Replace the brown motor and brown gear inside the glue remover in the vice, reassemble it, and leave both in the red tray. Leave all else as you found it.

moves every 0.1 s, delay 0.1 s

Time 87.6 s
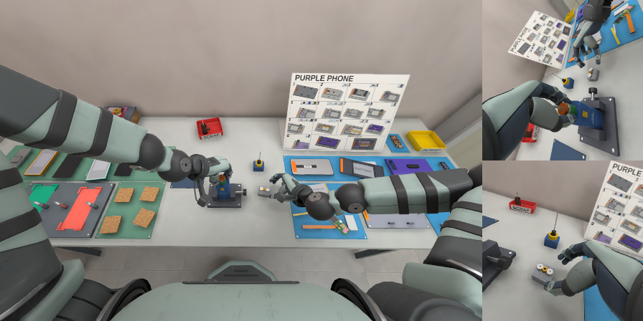C555 R526644321445583511520500598046t513510605i520569606m505568605r492534555e609569285 L484624319502600502429503429018t512477604i520447605m505446605r492464547e432517283 E500555

Li500499500
Lt500503500i500497500m500497500
Lt500505500i500496500m500495500
hold
Lt500504500m500499500
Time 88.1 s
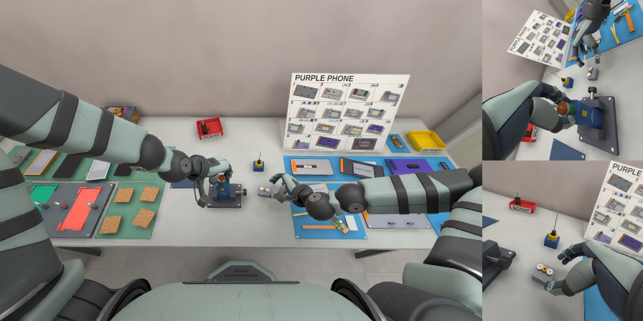C555 R526644321445583511520500598046t513510605i520569606m505568605r492534555e609569285 L484625319502600502429503429024t512480604i520444605m505442605r492464547e432517283 E500555

L500499499
L500492499r500500501
L499485499t500499500i500499500r500501504
L498482499m500499500
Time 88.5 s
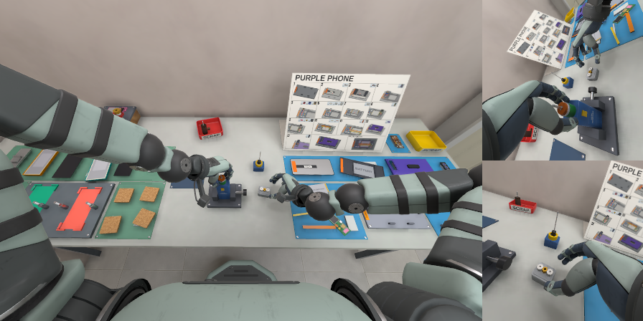C555 R526644321445583511520500598046t513510605i520569606m505568605r492534555e609569285 L484624319502600502429503429029t512483604i520442605m505441605r492464547e432516282 E500555

L499483499t500498500r500501505
L499490499r500501505
hold
hold
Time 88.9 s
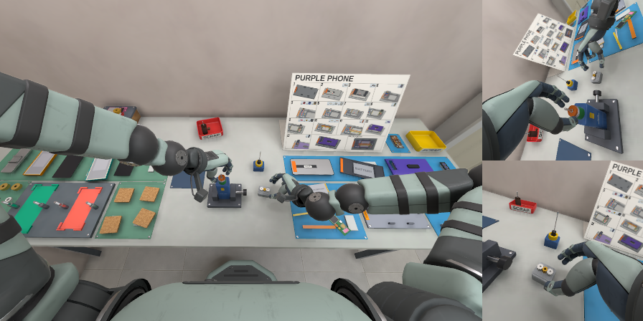C555 R526644321445583511520500598046t513510605i520569606m505568605r492534555e609569285 L484617319502600502429503429028t512482604i520441605m505440605r492466553e431513277 E500555

Lr500500501
L500499499
L500500498499500501500
L499500498499499502500
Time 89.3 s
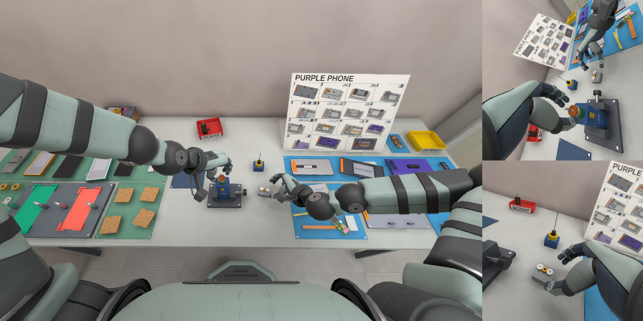C555 R526644321445583511520500598046t513510605i520569606m505568605r492534555e609569285 L484617319502600502429503429028t512481604i520441605m505440605r492466555e431513277 E500555

L499500499
L500500499500500501500m501500500
hold
Lt500499500i500502500m500501500
